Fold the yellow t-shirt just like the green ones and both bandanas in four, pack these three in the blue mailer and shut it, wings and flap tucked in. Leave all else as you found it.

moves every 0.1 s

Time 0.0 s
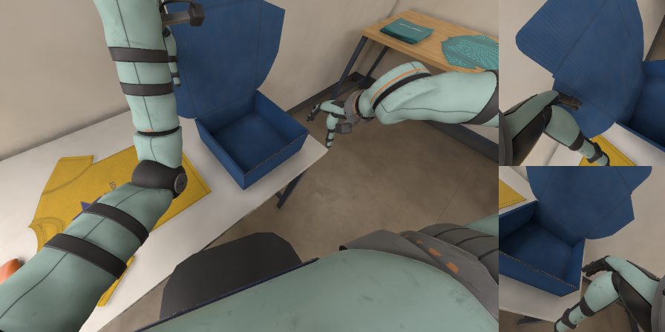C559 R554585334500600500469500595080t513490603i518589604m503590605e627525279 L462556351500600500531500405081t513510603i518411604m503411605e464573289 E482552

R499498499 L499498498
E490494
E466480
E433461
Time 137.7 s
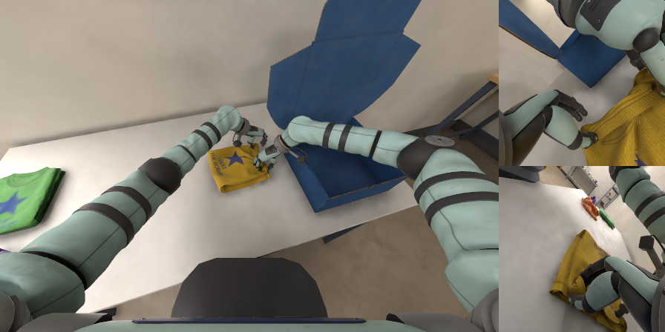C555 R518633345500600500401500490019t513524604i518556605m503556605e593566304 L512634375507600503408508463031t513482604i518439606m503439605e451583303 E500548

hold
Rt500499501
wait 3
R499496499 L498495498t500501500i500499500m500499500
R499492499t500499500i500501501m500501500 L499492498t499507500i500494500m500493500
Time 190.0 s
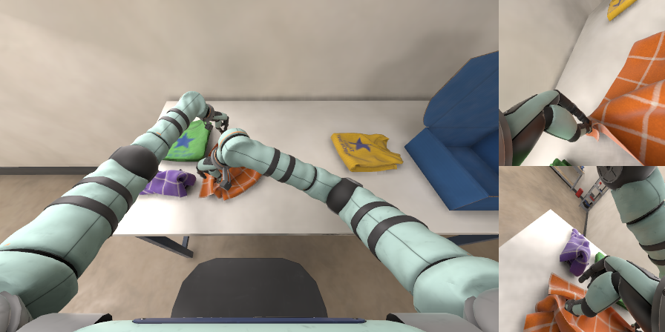C555 R472618324500600500406500534023t513515604i513564606m505537562e562594297 L474630392499600500429500429000t511467604i514456604m505462553e440576307 E500548

R497498499500507500500e499495504
R496499500500510500500e499491506
R495499500501513500500e496495503
R493499500501515501500
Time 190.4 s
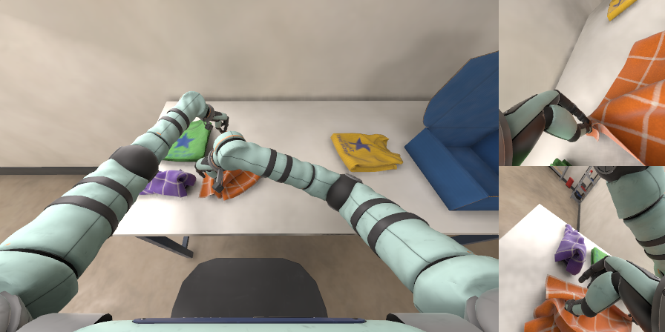C555 R470618325500600500412500548023t513515604i513564606m505537562e560592298 L474630392500600500429500429000t511467604i514456604m505462553e440576307 E500548

R493499500500516501500 L500498497
R494499500501516500500 L500498497
R494500500501517500500
R494501499501517500500 L500498497
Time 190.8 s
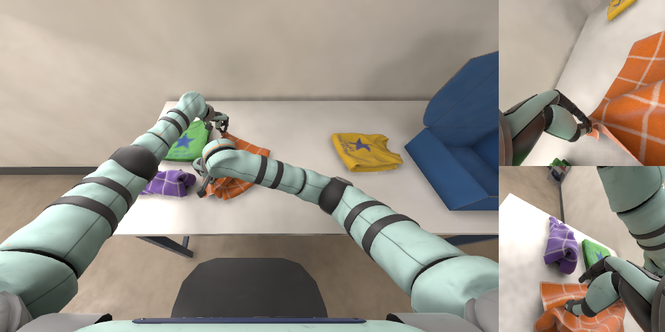C555 R467619325500600501424499565023t513515604i513564606m505537562e555594297 L474630392500600500429500429000t511467604i514456604m505462553e440576307 E500548

R494501499501517500500
R495501500501517500500 L501497496
R496501500501516500500
R496501499501516501500 L500498497
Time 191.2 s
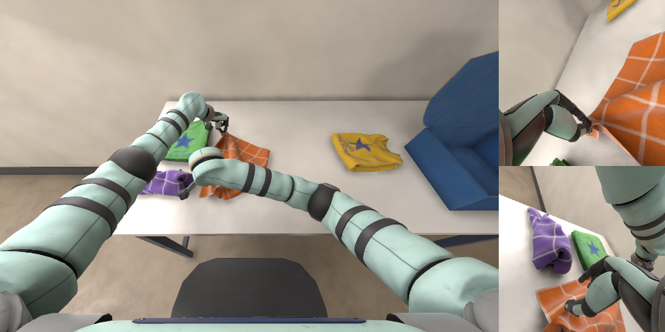C555 R465620326500600501444499583023t513515604i513564606m505537562e548596294 L474629392499600500429500429000t511467604i514456604m505462553e439577306 E500548

R496501499501517501500e486499497
R497502499501517500500e488493503 L501498497
R498502499501517500500e488492503 L501498496
R498502500500517500500e487492502
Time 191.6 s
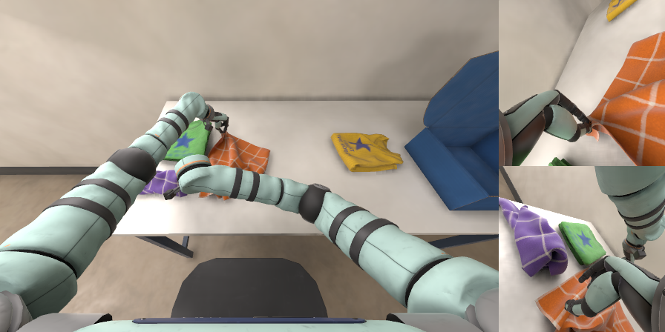C555 R463621326499600502467498594023t513515604i513564606m505537562e543595293 L474629391500600500429500429000t511467604i514456604m505462553e438577306 E500548

R498503499500516500500e487492501 L501498497
R499503499501516500500e487493501 L501498496
R500503499501516500500e488493500
R500505499500513500500e490495499 L501498497
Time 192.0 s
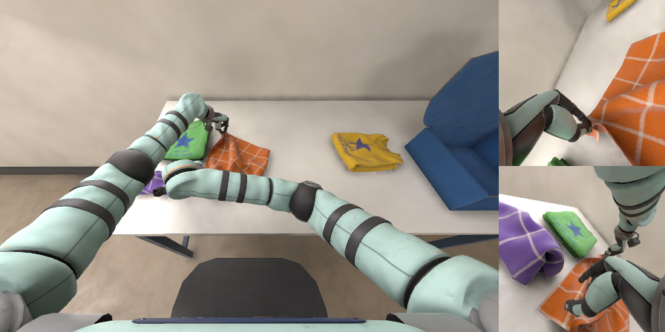C555 R462623326500600503492497600023t513515604i513564606m505537562e537592293 L474629391500600500429500429000t511467604i514456604m505462553e437578306 E500548

R500507499500510500500e493496500 L501498497
R501513498e498495503 L500498496
R501518499e502493506 L500498496
R501520499500500501500e502491507 L501498495
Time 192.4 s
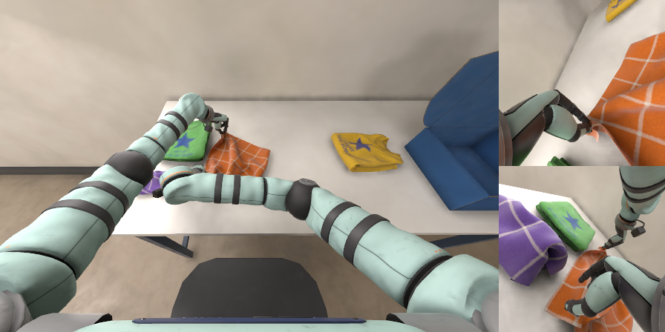C555 R462629326501600503504497600023t513515604i513564606m505537562e535590294 L474629390500600500429500429000t511467604i514456604m505462553e436579305 E500548

R501521499e501492506 L501498495
R501517499e499493504
R501512499500500500500e499496503 L501498497
R501506499e499498502
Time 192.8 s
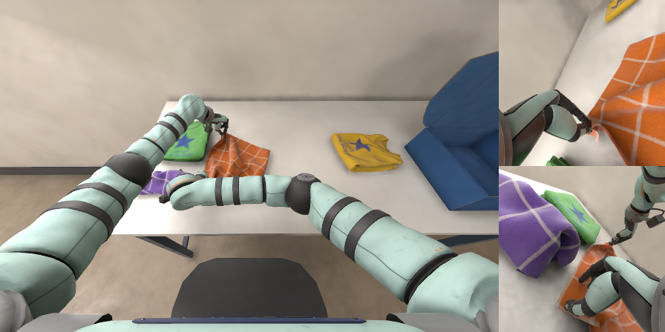C555 R462638326500600503505497600023t512515604i513564606m505537562e535587296 L474629389499600500429500429000t511467604i514456604m505462553e435580304 E500548

R502502499
hold
hold
Rt500499501
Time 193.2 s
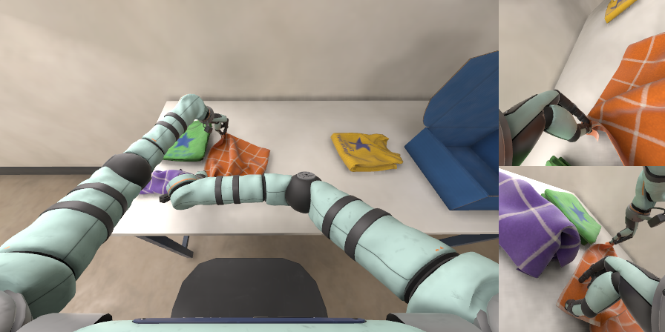C555 R462638326500600503505497600023t513515604i513564606m505537562e535587296 L474629389500600500429500429000t511467604i514456604m505462553e435580305 E500548

R501502499
hold
L501498500
hold
hold
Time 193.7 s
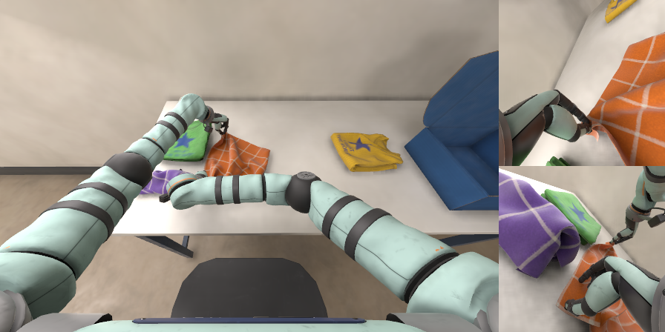C555 R462638326500600502505498600023t513515605i513564606m505537562e535587296 L474629389500600500429500429000t511467604i514456604m505462553e435580305 E500548

L500499499
Rt499499500
Rt500505500i500494500
hold
Ri500494500
Rt500505500i500494500
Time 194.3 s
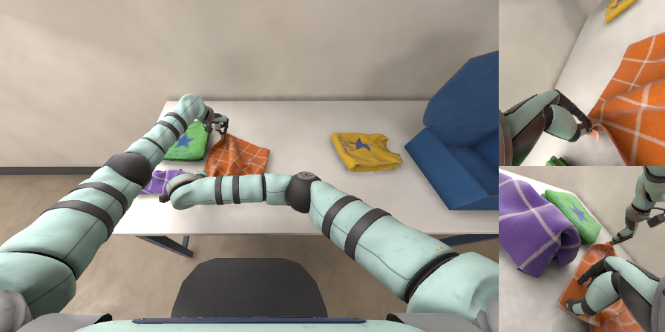C555 R462638326500600502505498600019t513516605i513559606m505537562e535587296 L474629389500600500429500429000t511467604i514456604m505462553e435580305 E500548

Rt500506500i500494500
Ri500494500
Rt500507500i500494500
Rt500508500i500494500
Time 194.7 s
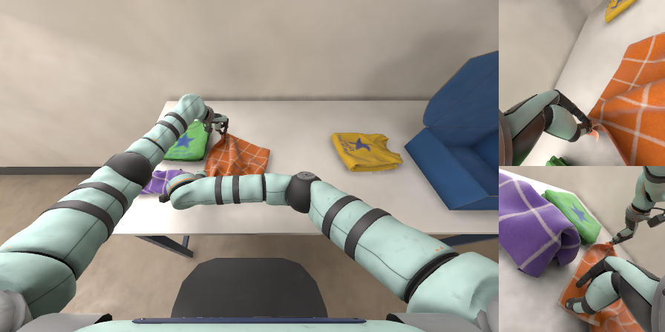C555 R462638326500600502505498600014t513517605i513552606m505537562e535587296 L474629389500600500429500429000t511467604i514456604m505462553e435580305 E500548

Rt500508499i501493499
Rt500509499i501493499
Rt501509499i501494499
hold
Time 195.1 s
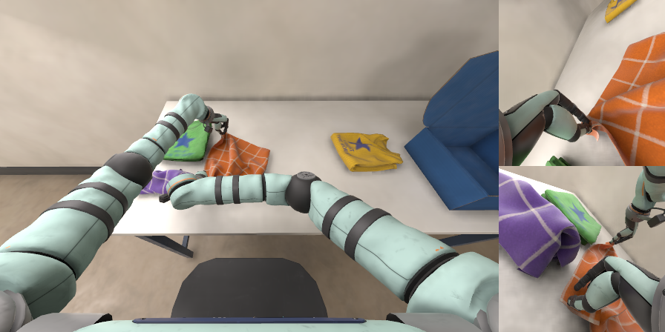C555 R462638326500600502505498600005t512523605i514544605m505537562e535587296 L474629389500600500429500429000t511467604i514456604m505462553e435580305 E500548

Rt500507500i500497500
Rt500507500i500497500
Rt500507499
Rt501509499i501496499
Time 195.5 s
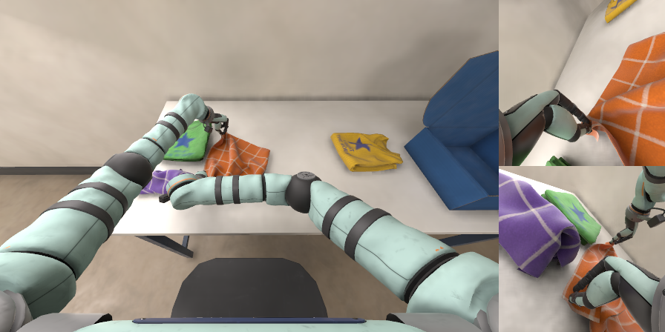C555 R462638326500600502505498600000t512527605i514541605m505537562e535587297 L474629390500600500429500429000t511467604i514456604m505462553e435580305 E500548

Rt500508499
Rt501508500
Rt501509499
Rt501510499
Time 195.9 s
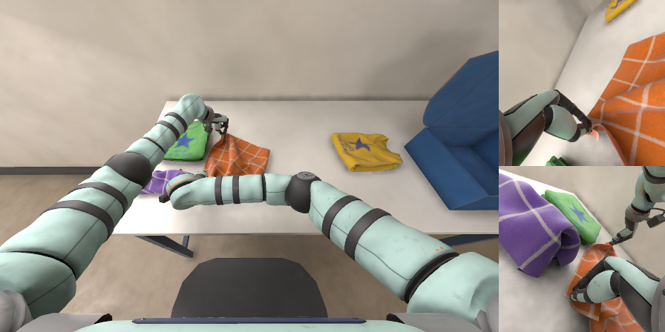C555 R462638326500600503505497600000t512530606i515540605m505537562e535587297 L474629390500600500429500429000t511467604i514456604m505462553e435580305 E500548

Rt502513496i501493497
Rt503525489i503480489m500500498
Rt505538480i506469479m500500497
Rt506540477i507467475
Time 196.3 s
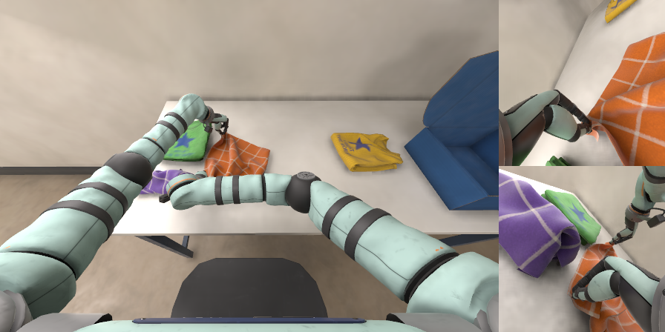C555 R462638326500600503505497600000t510534605i515539604m505537561e535587296 L474629390500600500429500429000t511467604i514456604m505462553e435580305 E500548

Rt509536479i506470477m500500497
Rt510524485i504485487m500500498
Ri502490491m500500498
Rm500500498
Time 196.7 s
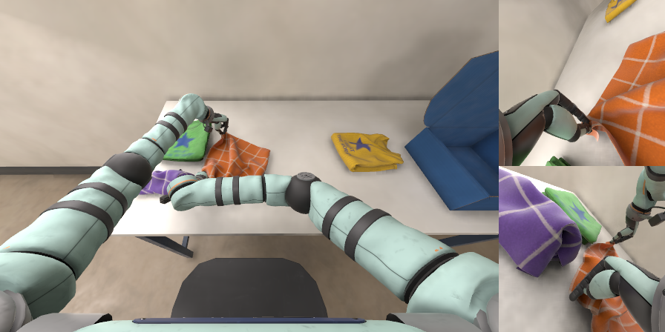C555 R462639326500600503505497600000t508551599i518521594m505540559e535587296 L474629389500600500429500429000t511467604i514456604m505462553e435580304 E500548

Rt509520488m500500498
Rt508518488
Rt507518488m500499499
hold
Rt507517489
hold
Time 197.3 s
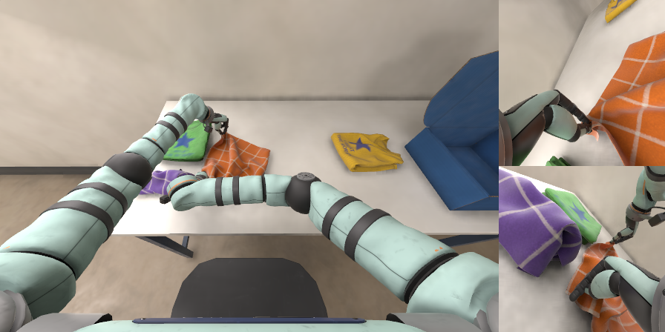C555 R462639326500600503505497600000t509553597i518521594m505543558e535587296 L474629389500600500429500429000t511467604i514456604m505462553e435580305 E500548

hold
hold
R501497499t506514491i502493494m500499500
R501495499t501497501i498510506e500492504
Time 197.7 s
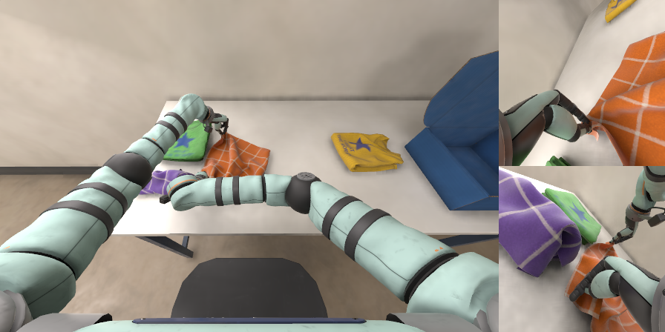C555 R462638326500600503505497600000t509553597i518521594m505543559e535587296 L474629389500600500429500429000t511467604i514456604m505462553e435580305 E500548

R501493499t499474506i495534511m501496501e499489506
R501491500t500464506i495542510m501495504e500490506
R501490500t504468505m500496503e500490506
R501490500t504478503i498522503m500497502e500489506
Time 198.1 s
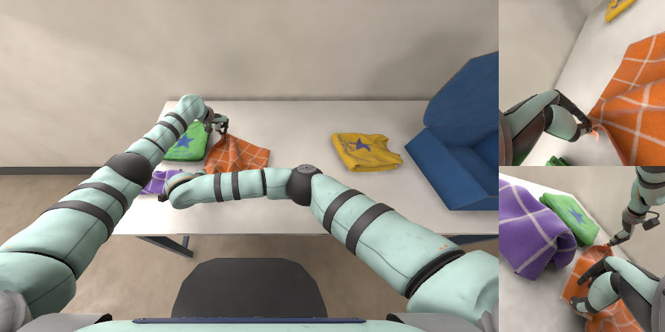C555 R462636326500600503505497600012t509524604i513558605m505538562e535583298 L474630389500600500429500429000t511467604i514456604m505462553e435580305 E500548

R501490500t504489501e500489506
R501490500t502495500e500490506
R501489501e500489505
R501489501e499489505
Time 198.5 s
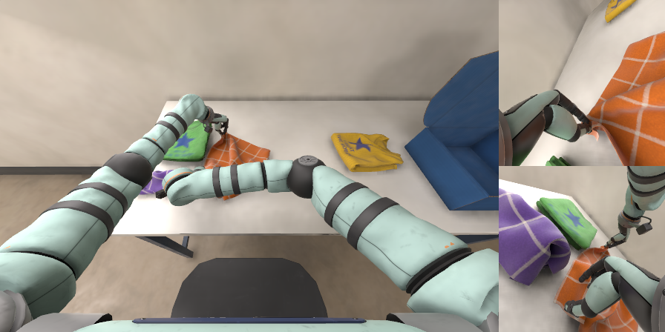C555 R462631327500600503505497600025t513514604i513565606m505537562e535578301 L474630389500600500429500429000t511467604i514456604m505462553e435580305 E500548

R501490500e499489505
R501492500e499490504
R501493501e499489504
R501494500e499491503
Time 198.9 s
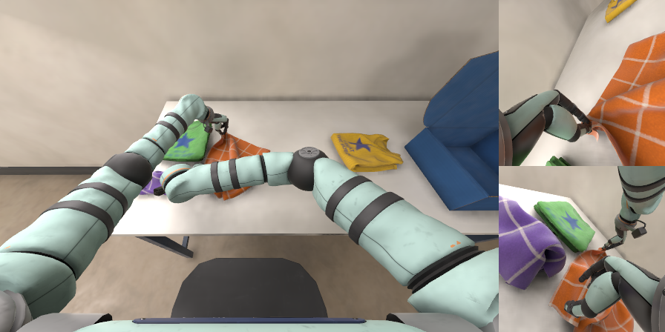C555 R462629327500600503505497600025t513514604i513565606m505537562e535573303 L474630389500600500429500429000t511467604i514456604m505462553e435580305 E500548

Re500495502
hold
hold
R501505501500499500500e499497500
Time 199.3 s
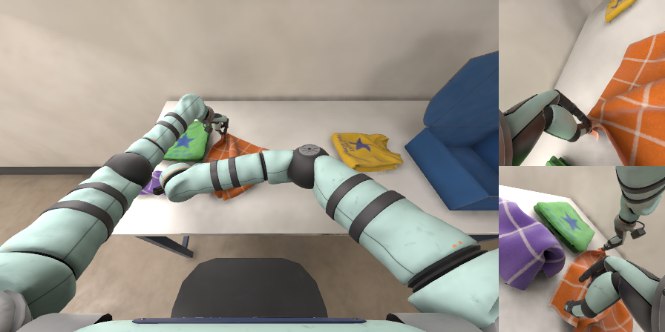C555 R462628327500600503505497600025t513514604i513565606m505537562e535572303 L474630389500600500429500429000t511467604i514456604m505462553e435580304 E500548

R501513502500498500500e497495501
R500515502499498500500e498499499
R500515503499498500500
R501515503499498501500
